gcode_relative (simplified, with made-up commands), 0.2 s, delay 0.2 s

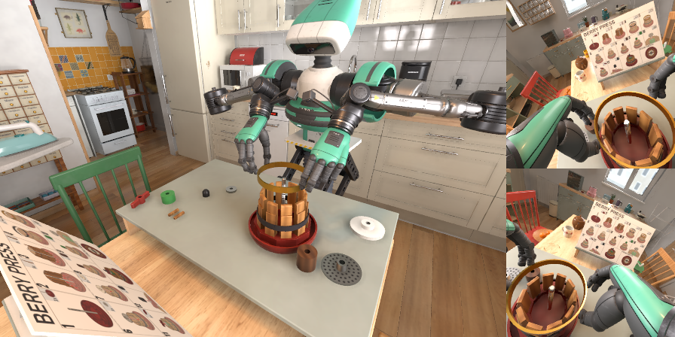R 475 94 301, -1 25 -97, 100 5 0, 41, tips 16 19 124, 24 74 126, 6 75 125, -10 40 66, -21 39 59. L 452 241 299, 8 -25 -97, -95 -32 1, 35, tips 12 -22 124, 23 -74 125, 6 -71 125, -10 -41 62, -21 -40 56. Base. Camera 902 507 595, -62 -64 -45, -71 71 -3

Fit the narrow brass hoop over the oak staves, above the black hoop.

T1 G91 G1 X-0.2 Y0.7 Z-8.8 A0.0 B0.0 C0.0 S38.7
T2 G91 G1 X0.6 Y0.3 Z-8.8 A0.0 B0.0 C0.0 S35.0
T2 M100 (thumb) -1.1 0.7 -0.3
T2 M100 (little) -0.4 -0.1 1.0
